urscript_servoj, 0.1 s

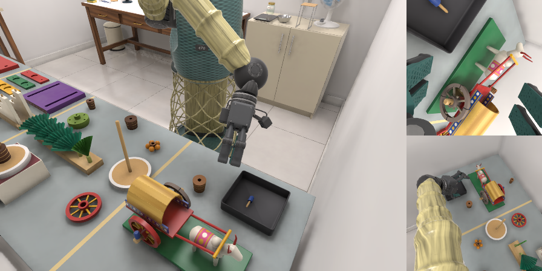R joints 125 -4 43 87 83 55 10, 897 129 147, 68 -19 -71, 71 -3 70, 105. Torso joints 549. Camera 1322 95 581, -77 -6 -64, -8 100 2
servoj([2.1858, -0.0747, 0.7533, 1.5165, 1.4411, 0.9543, 0.1667])
rq_move(17)
set_torso([0.549])

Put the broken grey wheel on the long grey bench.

servoj([2.1986, -0.0431, 0.7354, 1.5819, 1.3453, 0.9635, 0.5954])
